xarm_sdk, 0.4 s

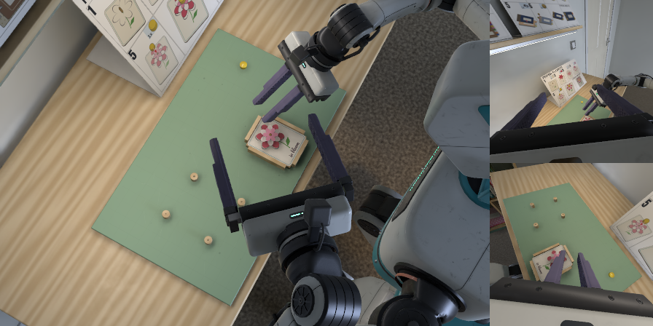R 459 -8 87, 28 52 -81, 88 -48 0, 31. L 361 159 438, 71 -59 -38, -64 -77 2, 128. Camera 222 424 1235, 17 -26 -95, -81 -58 2
right.set_servo_cartesian([458.7, -7.8, 86.8, 179.9, -36.2, 61.4])
right.set_gripper_position(206)
left.set_servo_cartesian([360.5, 159.5, 438.3, 177.1, -67.8, -36.9])
left.set_gripper_position(850)

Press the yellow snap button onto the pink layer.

right.set_servo_cartesian([534.3, -67.8, 80.5, 179.9, -36.3, 46.3])
left.set_servo_cartesian([360.5, 159.4, 438.2, 177.2, -67.8, -36.9])
